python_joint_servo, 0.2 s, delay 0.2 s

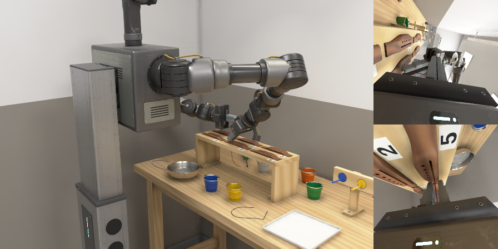R joints 93 26 -125 102 -15 14 70, 488 -28 195, -10 70 -71, -99 -14 0, 14. L joints 60 34 -93 93 8 24 -28, 541 -7 261, 14 -99 0, 0 0 100, 0. Torso joints 843. Base. Camera -615 -1332 726, 53 80 -27, 83 -56 -2
right.servo_j([1.623, 0.457, -2.179, 1.774, -0.260, 0.251, 1.215])
right.gripper.move(0.014)
left.servo_j([1.045, 0.598, -1.631, 1.629, 0.140, 0.416, -0.494])
left.gripper.move(0.000)
torso.move(0.843)
base.move(0.000, 0.000, 0.000)

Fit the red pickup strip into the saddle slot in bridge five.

right.servo_j([1.781, 0.497, -2.197, 1.822, -0.424, 0.301, 0.952])
left.servo_j([1.039, 0.597, -1.635, 1.618, 0.139, 0.424, -0.496])
torso.move(0.842)
